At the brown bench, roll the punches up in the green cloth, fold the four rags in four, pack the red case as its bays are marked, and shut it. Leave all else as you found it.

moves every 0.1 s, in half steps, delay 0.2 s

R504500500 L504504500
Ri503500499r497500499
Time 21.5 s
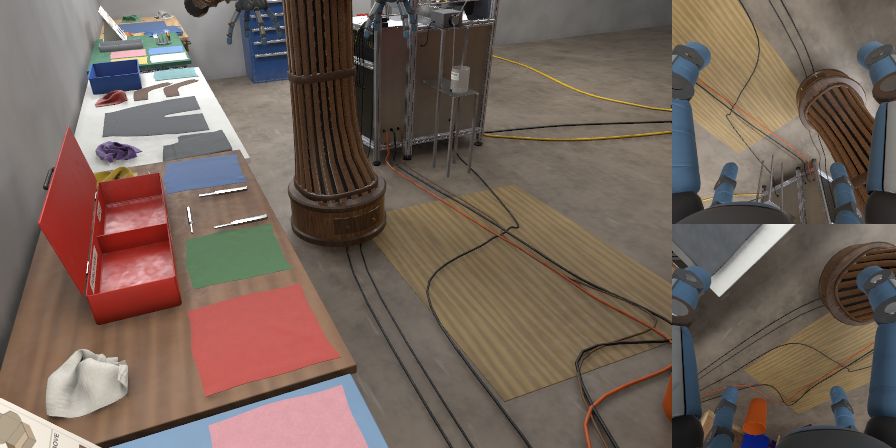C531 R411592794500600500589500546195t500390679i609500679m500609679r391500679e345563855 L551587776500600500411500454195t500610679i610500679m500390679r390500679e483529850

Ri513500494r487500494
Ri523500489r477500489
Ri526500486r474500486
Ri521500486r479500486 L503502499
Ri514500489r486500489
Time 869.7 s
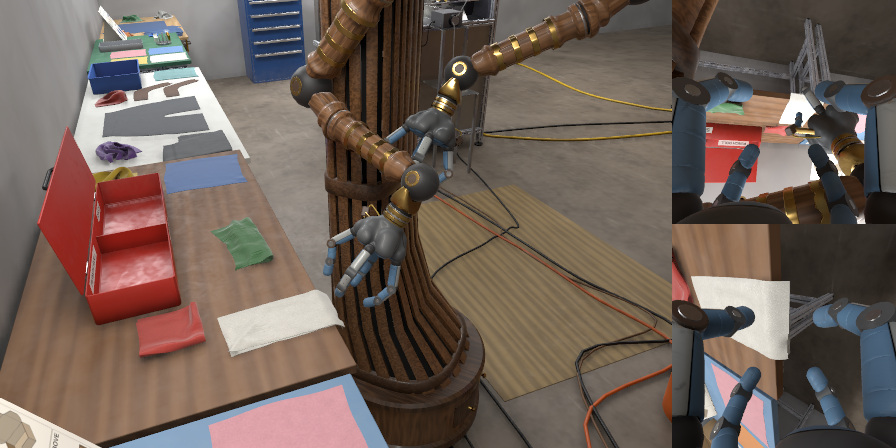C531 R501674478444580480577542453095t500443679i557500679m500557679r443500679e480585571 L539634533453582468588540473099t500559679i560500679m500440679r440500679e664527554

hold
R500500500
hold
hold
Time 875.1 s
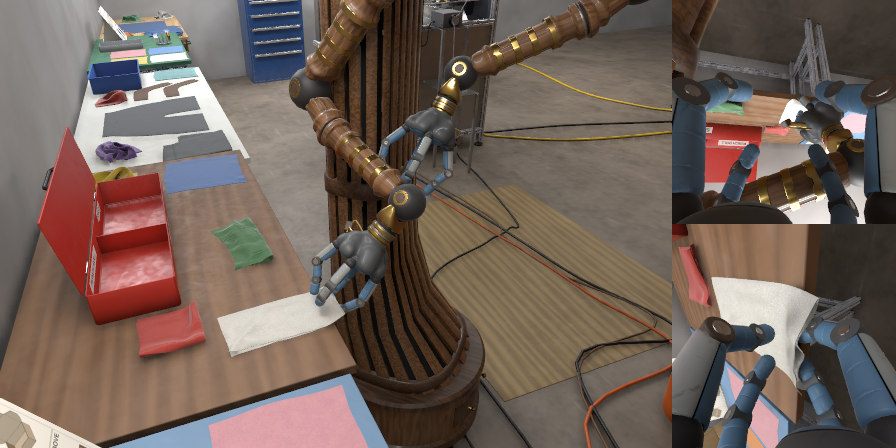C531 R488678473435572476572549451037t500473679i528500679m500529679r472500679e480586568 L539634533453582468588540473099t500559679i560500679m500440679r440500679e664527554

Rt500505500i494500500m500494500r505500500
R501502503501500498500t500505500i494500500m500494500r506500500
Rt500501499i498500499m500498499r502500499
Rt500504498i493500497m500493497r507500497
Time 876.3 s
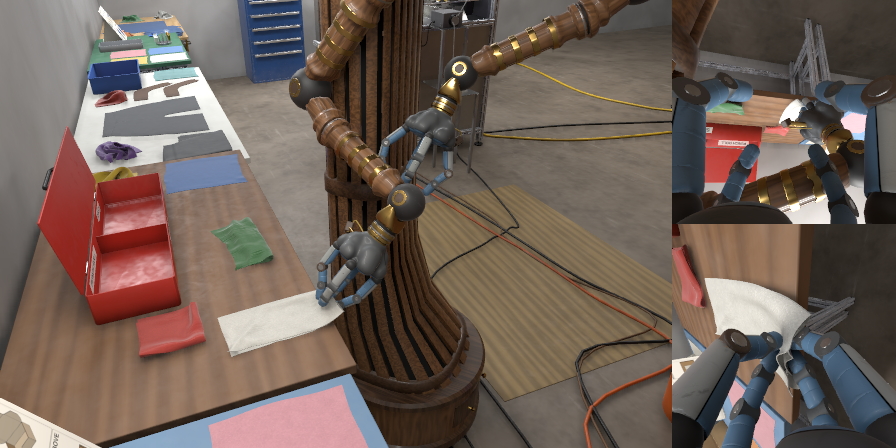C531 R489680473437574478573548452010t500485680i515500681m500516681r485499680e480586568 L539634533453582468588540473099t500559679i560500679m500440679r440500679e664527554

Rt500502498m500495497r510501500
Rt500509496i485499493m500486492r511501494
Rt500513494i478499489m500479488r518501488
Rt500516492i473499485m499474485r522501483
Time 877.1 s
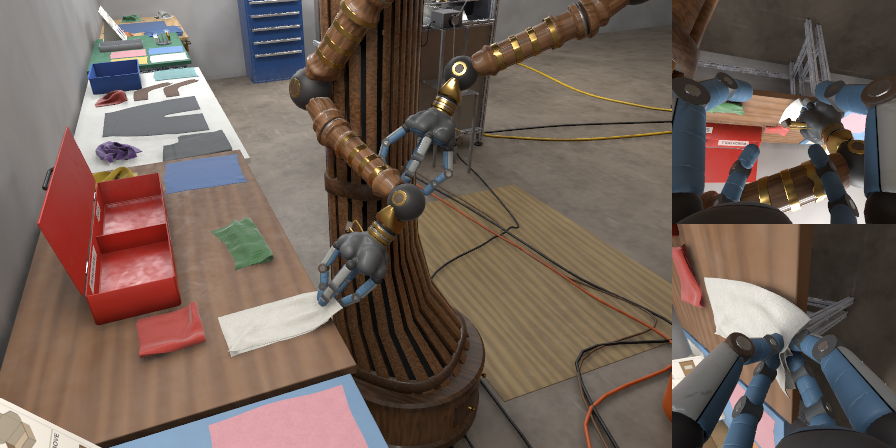C531 R489680473437574478573548452005t500489680i514502682m500514682r489498681e480586568 L539634533453582468588540473099t500559679i560500679m500440679r440500679e664527554

R491474501504500484500
R489470500506500483500
R490470498506500483500
R486470497507500481500
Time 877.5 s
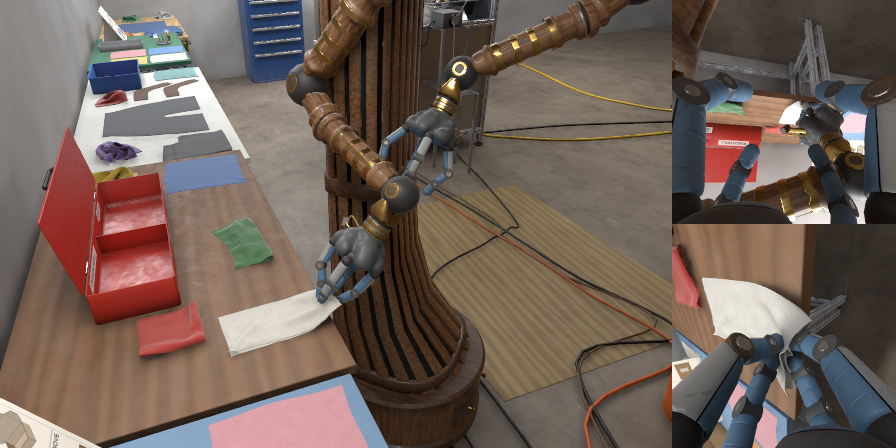C531 R488676473442579479577544453005t500489680i514502682m499514682r489498680e478584570 L539634533453582468588540473099t500559679i560500679m500440679r440500679e664527554

R481470495508500479500
R479472492508500479500
R479472494507500481500
R479470494505500481500
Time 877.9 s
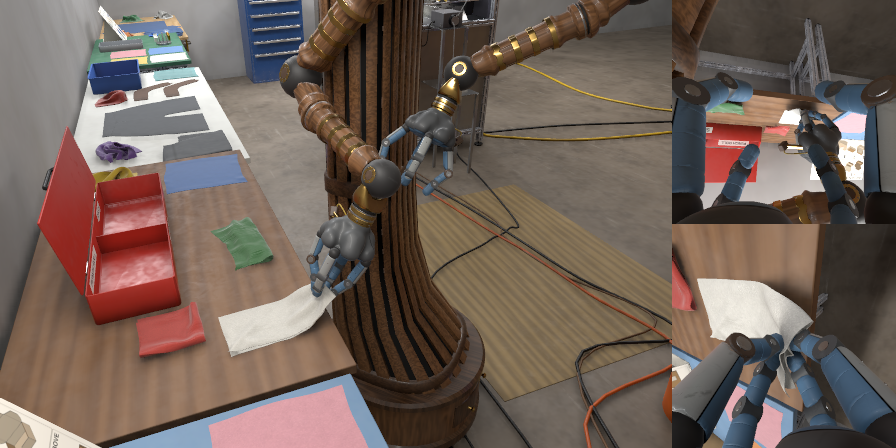C531 R485671472454587484582535455005t500489680i514502682m499514682r489498680e474579572 L539634533453582468588540473099t500559679i560500679m500440679r440500679e664527554

R477472493506500479500
R471476491508500479500
R466480487507500481500
R463482486507500481500
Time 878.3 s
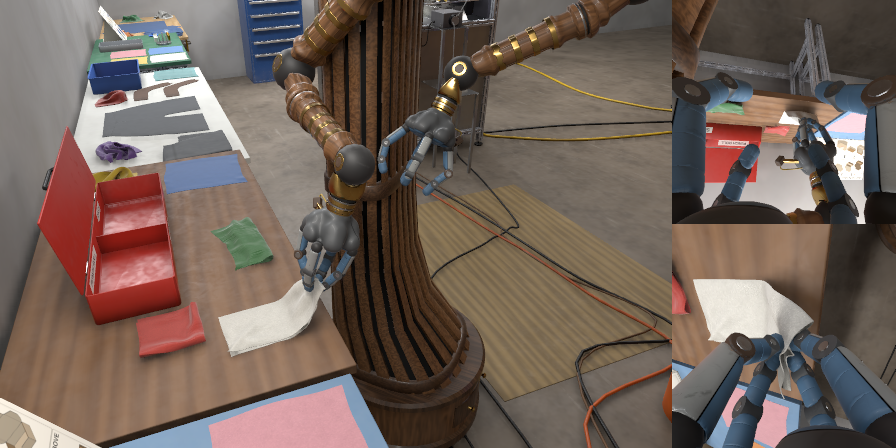C531 R481665470468594489587524456005t500489680i514502682m499514682r489498680e470575574 L539634533453582468588540473099t500559679i560500679m500440679r440500679e664527554

R462482488505500481500
R462482488505500481500
R462484488506500483500e496504488
R463490486506500485500e514522486
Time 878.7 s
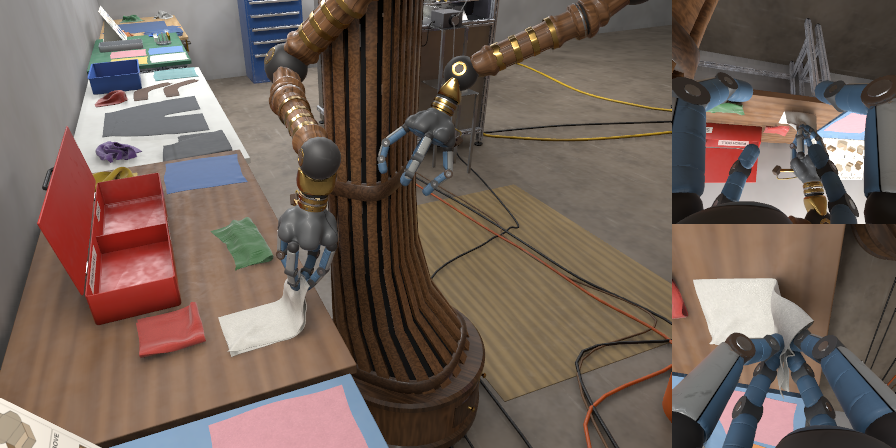C531 R474662467482598494589514457005t500489680i514502682m499514682r489498680e466572572 L539634533453582468588540473099t500559679i560500679m500440679r440500679e664527554

R461496485504500484500e507516481
R458500486506500485500e490502475
R458500486505500487500
R459500485505500487500
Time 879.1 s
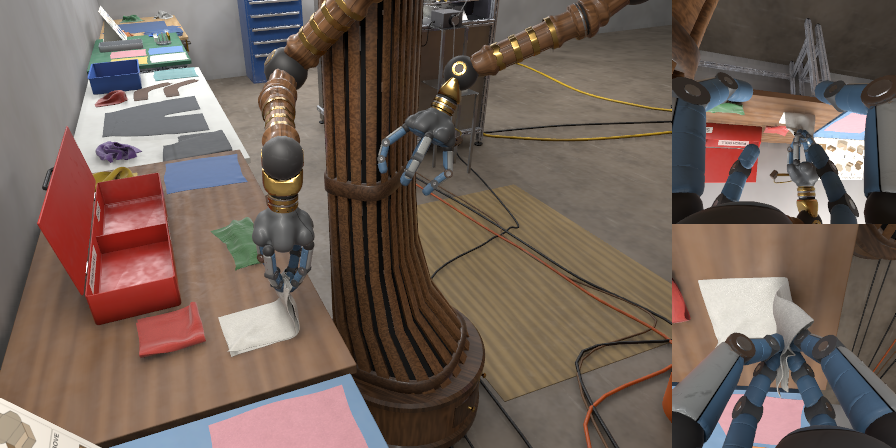C531 R466660464494600498591504458005t500489680i514502682m499514682r489498680e466573569 L539634533453582468588540473099t500559679i560500679m500440679r440500679e664527554

R459502485503500486500
R463506486502500488500
R466512489504500491500
R467516490504500489500
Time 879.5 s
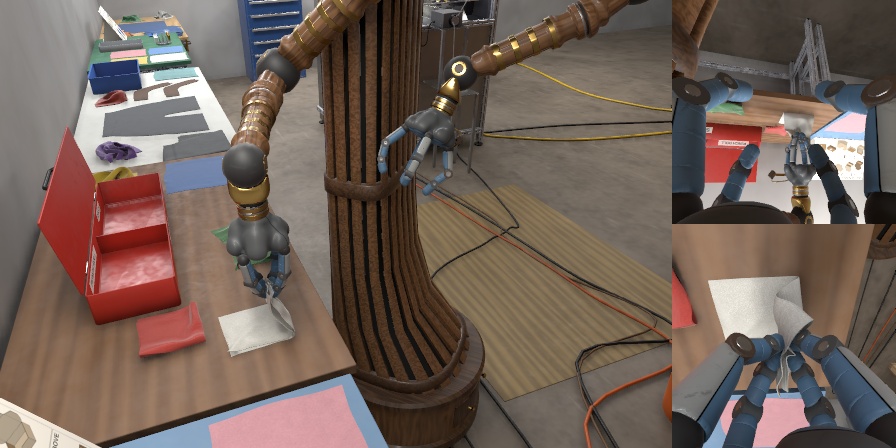C531 R457661460505600502591496458005t500489680i514502682m499514682r489498680e462572562 L539634533453582468588540473099t500559679i560500679m500440679r440500679e664527554

R466518489504500489500
R466516487504500491500
R470514489504500491500
R481508495
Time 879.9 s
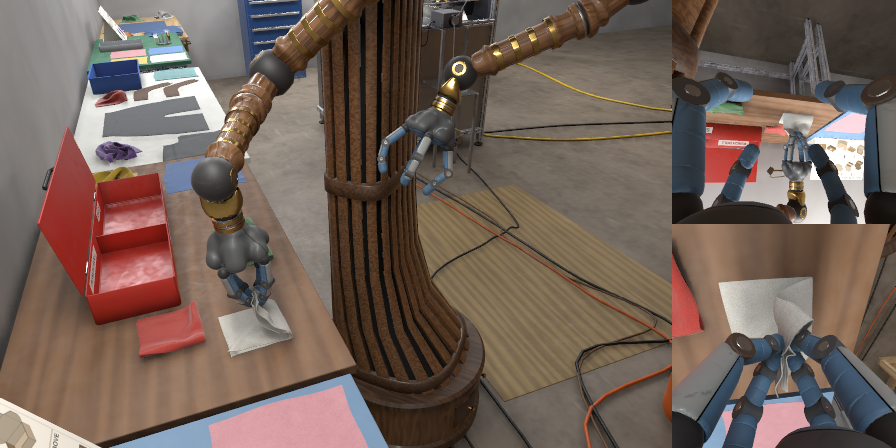C531 R450665457514599506590490458005t500489680i514502682m499514682r489498680e459572555 L539634533453582468588540473099t500559679i560500679m500440679r440500679e664527554

R494502500499502497500
hold
hold
hold
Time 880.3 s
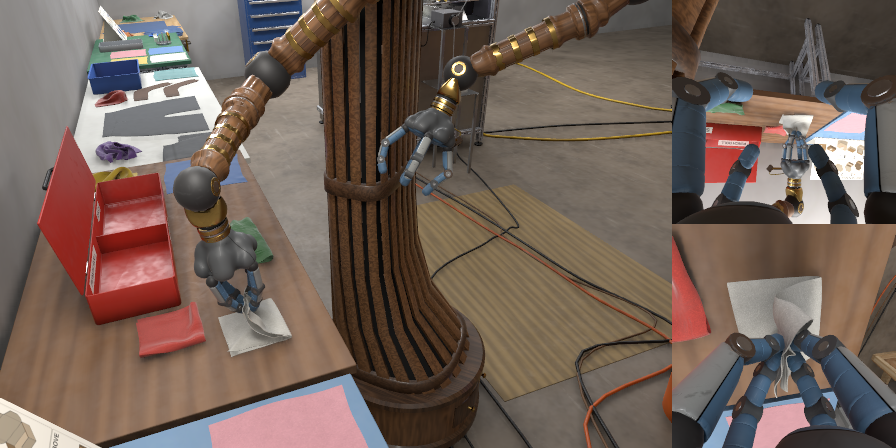C531 R447666456518598507589486457005t500489679i514502682m499514682r489498680e457571550 L539634533453582468588540473099t500559679i560500679m500440679r440500679e664527554

hold
hold
R486510497505498487500
R474522495510498474500
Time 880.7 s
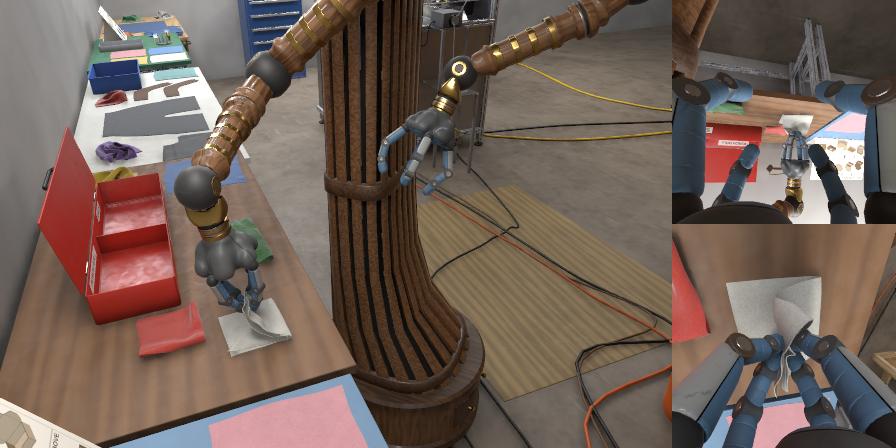C531 R447666456518598506589486457005t500489679i514502682m499514682r489498680e457571550 L539634533453582468588540473099t500559679i560500679m500440679r440500679e664527554

R469526491512500468500
R474526490512500468500
R479524492510500474500
R486522497507500481500
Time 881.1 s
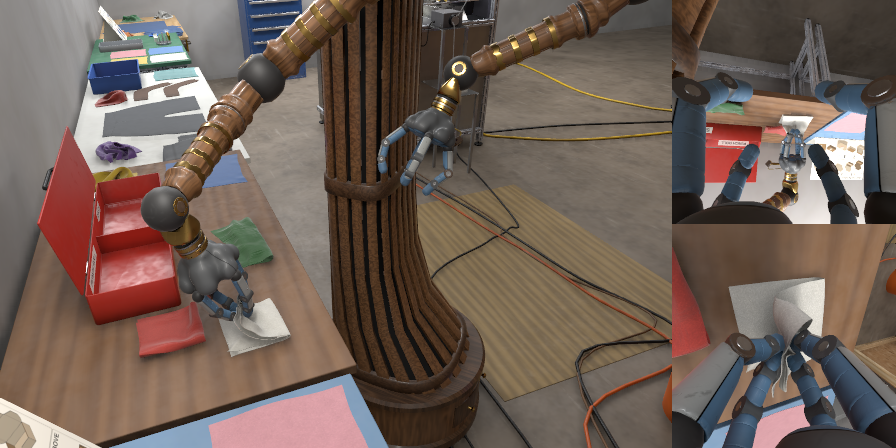C531 R442671454536592513586473456005t500489679i514502682m499514682r489498680e455570538 L539634533453582468588540473099t500559679i560500679m500440679r440500679e664527554

R487522500506500485500
R490520498505502487500
R496512499503500493500
hold
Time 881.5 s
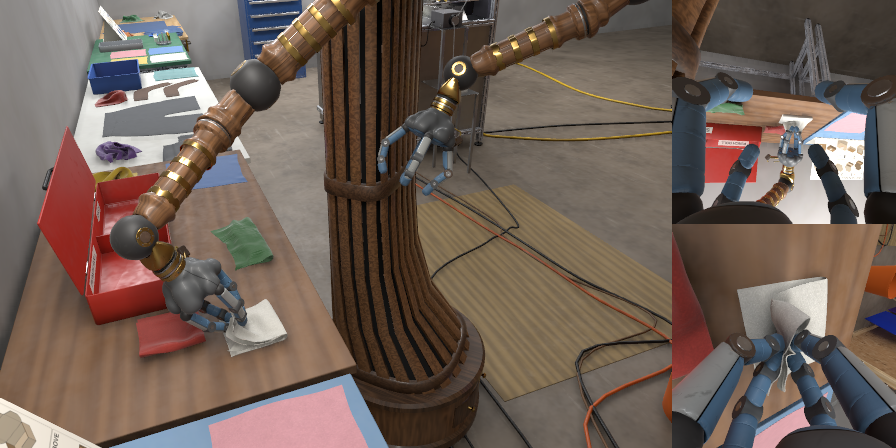C531 R439676453550584518580462454005t500489679i514502682m499514682r489498680e454569521 L539634533453582468588540473099t500559679i560500679m500440679r440500679e664527554

hold
hold
R497498503498500506500t500512493i476498486m501477486r519502488
R495498502496500509500t500507496i484498491m501485491r512502493
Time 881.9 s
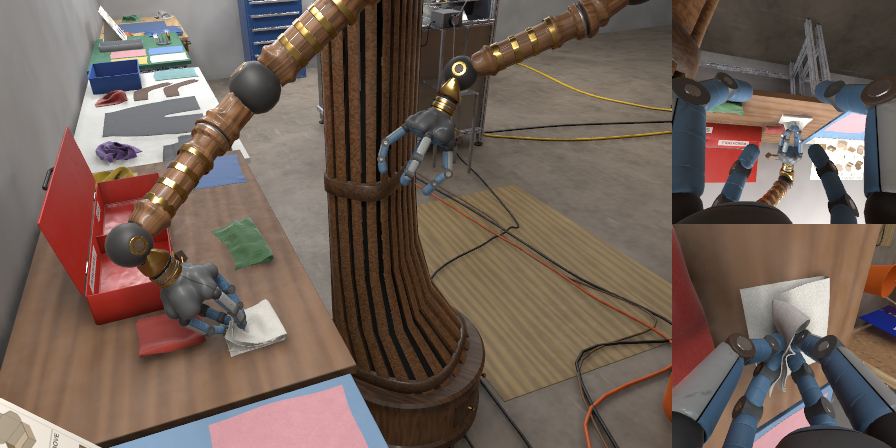C531 R439677453552583519579461454005t500489679i514502682m499514682r489498680e455569515 L539634533453582468588540473099t500559679i560500679m500440679r440500679e664527554

R496498500496500509500t500497498i498498495m501499495r498502497
R496500500496500509500t500499499i497497497m501497497r500501498
R496500500496500511500t500494500i503497497m501502497r494501499
R496498500496502511500i501498498m501501498
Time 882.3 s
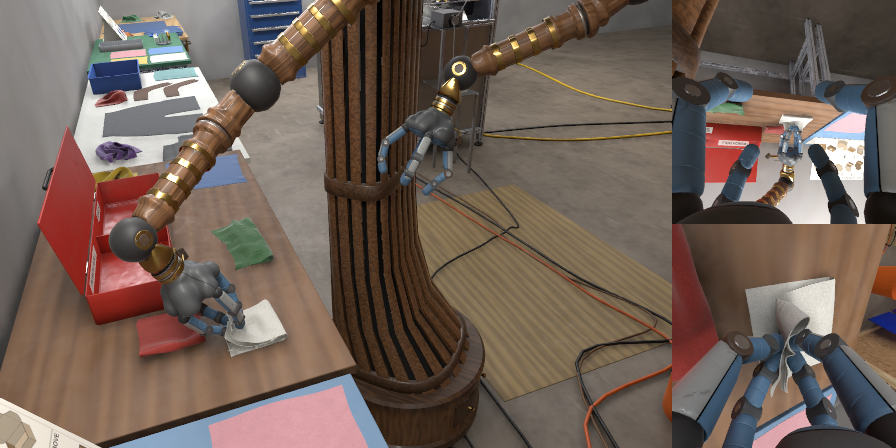C531 R438677453547586518582465455008t500487678i515502680m499515680r487499679e454569519 L539634533453582468588540473099t500559679i560500679m500440679r440500679e664527554

R496496500496502511500t500490500i507498498m501508498r490502499
R495496502496500509500t500497500i503500500m500503500r496501500
R496498500496500509500t500495500i507500501m500507501r494500501
R496500500494500511500
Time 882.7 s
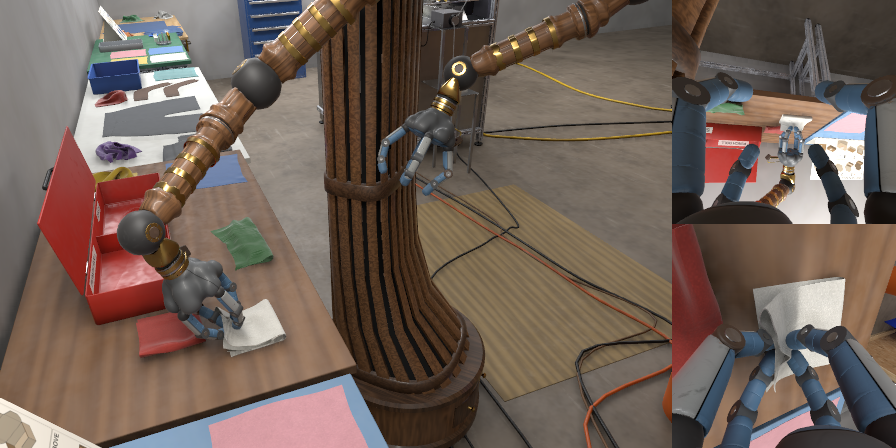C531 R437677452540591515584470455020t500479679i518499678m500518678r480500678e454570525 L539634533453582468588540473099t500559679i560500679m500440679r440500679e664527554

R496500500496500511500t500492500i509500501m500509501r492500501
R494498500496500511500t500498500i503500500m500503500r498500500
R494496500496500511500t500494500i506500500m500506500r494500500
R496498500496500509500t500498500i502500500m500502500r498500500
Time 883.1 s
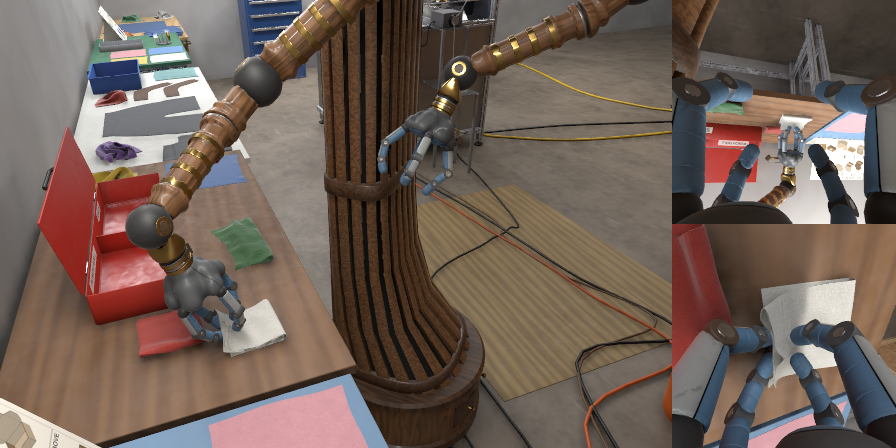C531 R435677452532594512586476456032t500474679i526500679m500526679r474500679e454570529 L539634533453582468588540473099t500559679i560500679m500440679r440500679e664527554

R494498500496500509500t500493500i508500500m500508500r492500500
R494498500496500511500t500498500i503500500m500503500r497500500
R494498500496500511500t500494500i507500500m500507500r493500500
R496498500494500511500t500498500i502500500m500503500r497500500
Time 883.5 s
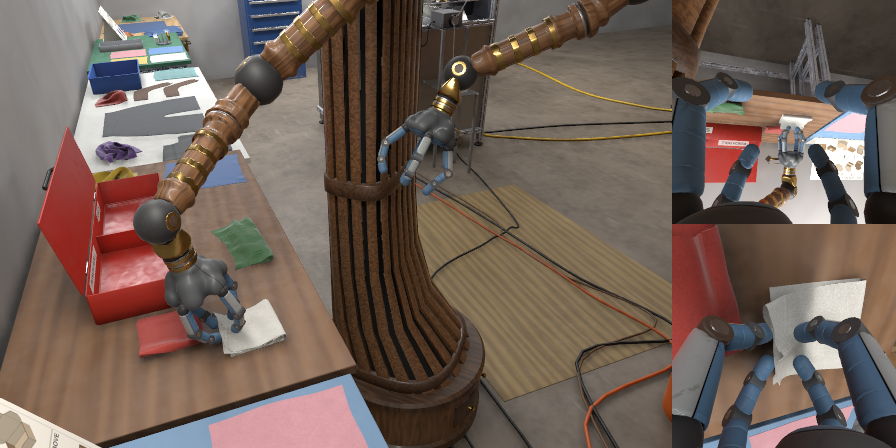C531 R433677451525596510588482456043t500469679i531500679m500531679r469500679e454570533 L539634533453582468588540473099t500559679i560500679m500440679r440500679e664527554

R496498500494500511500t500493500i507500500m500507500r493500500
R494498500496500511500t500498500i503500500m500502500r498500500
R496498499496500511500t500493500i507500500m500507500r493500500
R496498500496500509500t500490500i510500500m500510500r490500500
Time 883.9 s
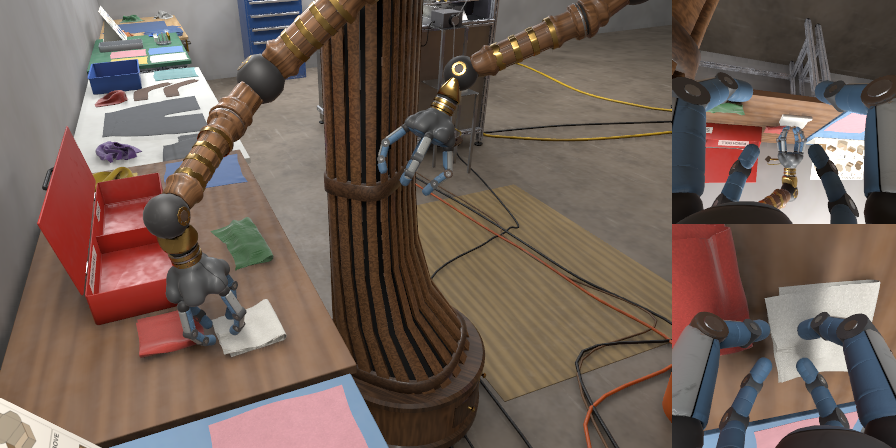C531 R432677451517598506589487457054t500463679i536500679m500536679r463500679e455570537 L539634533453582468588540473099t500559679i560500679m500440679r440500679e664527554

R496498500498500506500
hold
hold
R501500503
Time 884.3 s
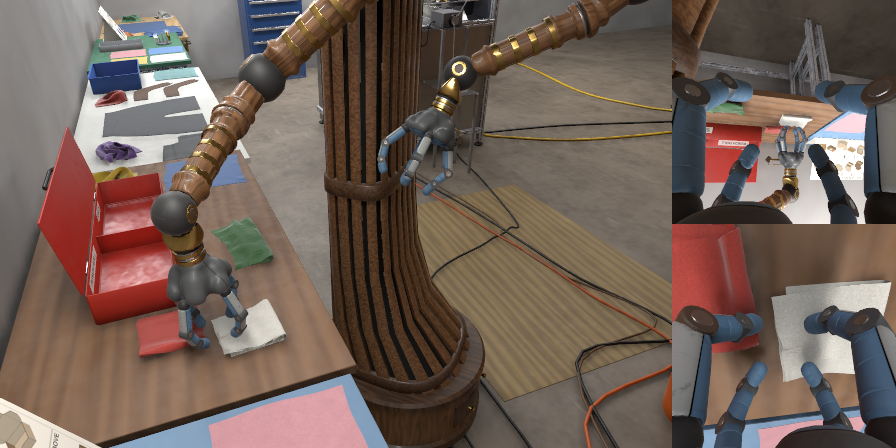C531 R431677450511599504590492457073t500453679i546500679m500546679r454500679e455571540 L539634533453582468588540473099t500559679i560500679m500440679r440500679e664527554

hold
hold
R503482503499500502500t500499500i502500500m500502500r498500500
R503466503499500504500t500498500i503500500m500503500r497500500
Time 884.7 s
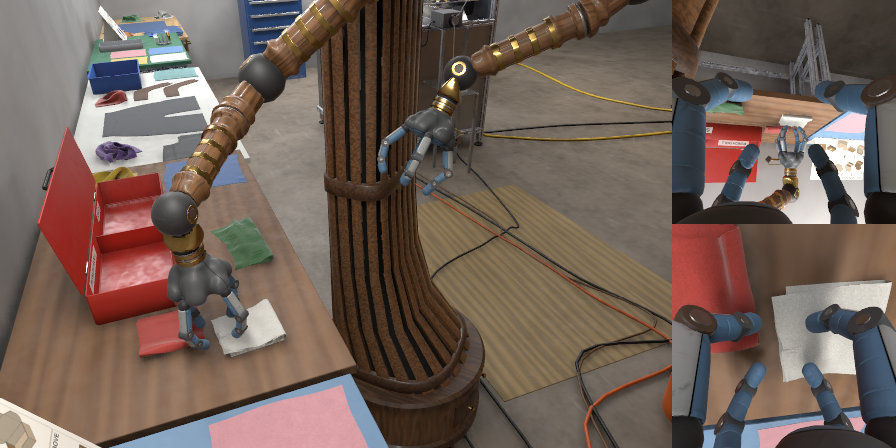C531 R431678450511599504590492457075t500453679i547500679m500547679r453500679e455571540 L539634533453582468588540473099t500559679i560500679m500440679r440500679e664527554

R502458505498500506500t500498500
R508456507499500504500t500498500i502500500m500502500r498500500
R531446514499500504500t500493500i507500500m500507500r493500500
R554436522498500506500t500498500i502500500m500502500r498500500e506496551
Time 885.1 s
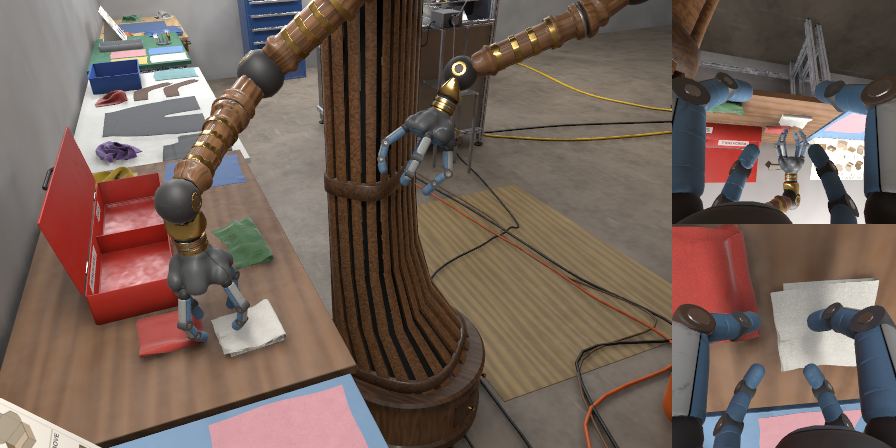C531 R431671450508600503590494458079t500451679i549500679m500549679r450500679e454569543 L539634533453582468588540473099t500559679i560500679m500440679r440500679e664527554

R565430526497500507500t500494500i506500500m500506500r494500500e526516557
R568428530498500506500t500498500i502500500m500502500r498500500e536528552
R566428529498500506500t500492500i508500500m500508500r492500500e528516545
R560434527498500506500t500489500i512500500m500512500r489500500e513500535
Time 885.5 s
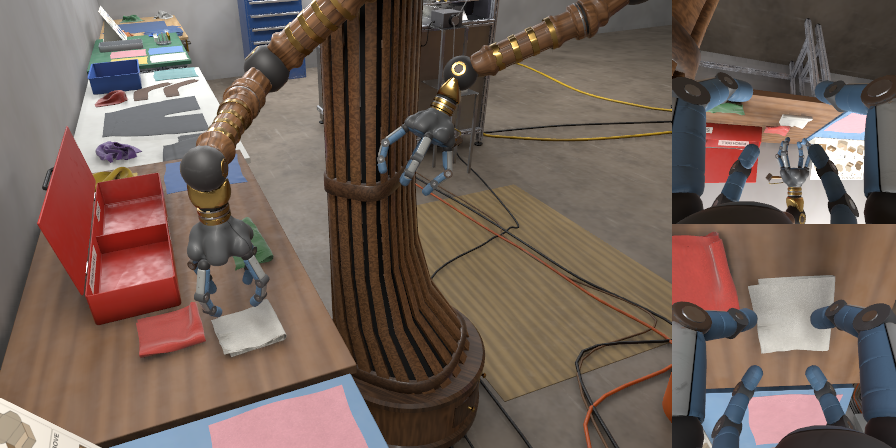C531 R443657455503600501590498458090t500445679i555500679m500555679r445500679e456569554 L539634533453582468588540473099t500559679i560500679m500440679r440500679e664527554

R537460516t500485500i516500500m500516500r484500500e504498517
R512486507t500486500i514500500m500514500r486500500
hold
Rt500496500r495500499
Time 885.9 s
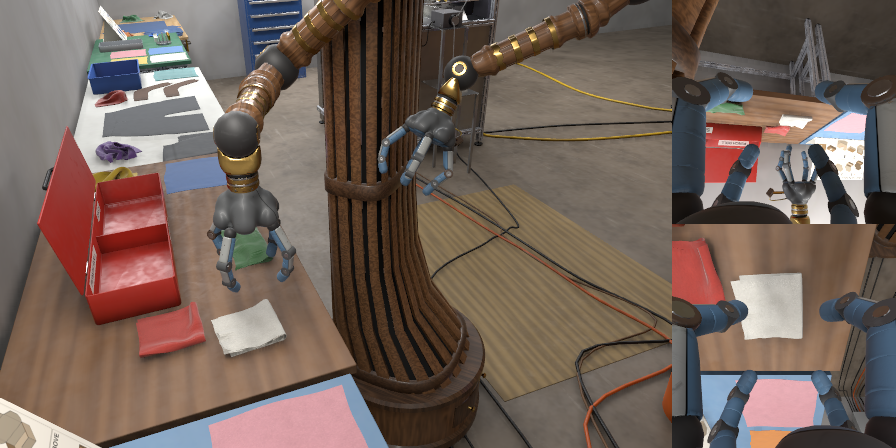C531 R453646459499600499590501457117t500431679i568500679m500568679r432500680e461571563 L539634533453582468588540473099t500559679i560500679m500440679r440500679e664527554

hold
R501498503 B497503500
B491509500
R500498504500500500500 B484516499
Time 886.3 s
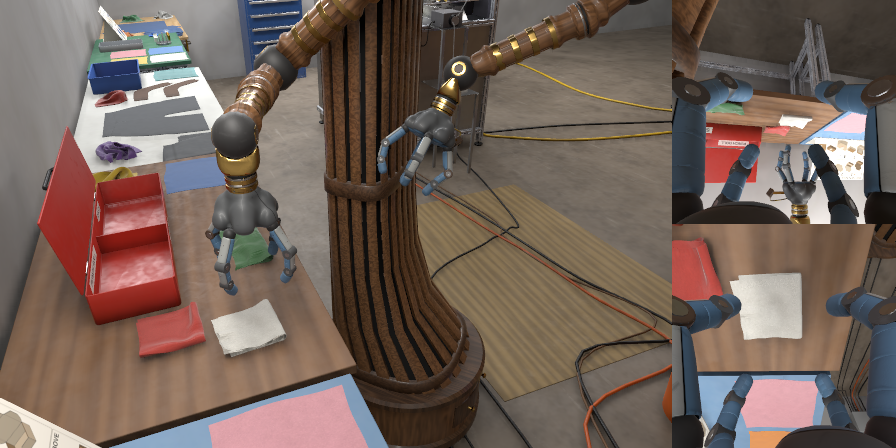C531 R453646459500600500591500458129t500425679i574500679m500574679r425500679e461571563 L539634533453582468588540473099t500559679i560500679m500440679r440500679e664527554

B478523499
B472529499
B466534498
R499498504 B462539498
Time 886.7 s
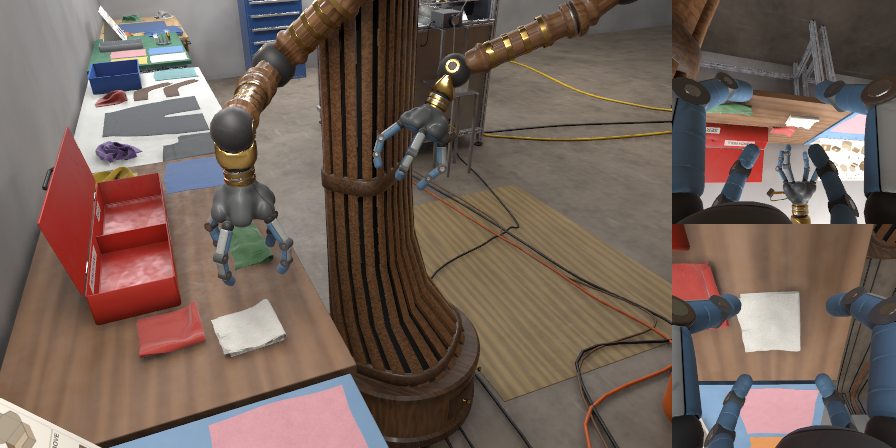C531 R449646469499600500590501457129t500425679i574500679m500574679r425500679e458571572 L536634543452582469587540473099t500560679i560500679m500440679r440500679e661527562

B459542498
B456545498
B453547498
B452549498
